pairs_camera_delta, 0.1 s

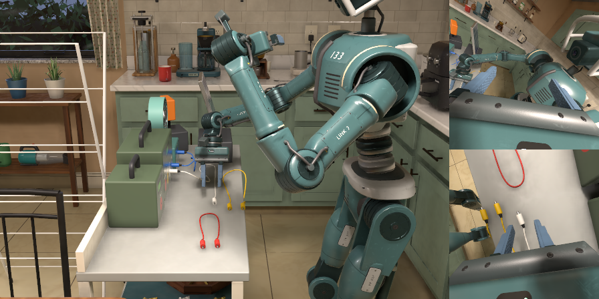R -43 113 1667, -1 100 -8, -100 -1 8, 41. L 85 -251 1258, 36 -17 92, 88 -27 -40, 110. Base. Camera 1494, 0 -95 -31

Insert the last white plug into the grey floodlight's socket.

R: position x=+9 y=+12 z=-7 rotation rx=-2.5 ry=-6.3 rz=-1.6 | L: position x=+0 y=+0 z=+0 | base forward=+0 left=+0 turn_left=+0.0
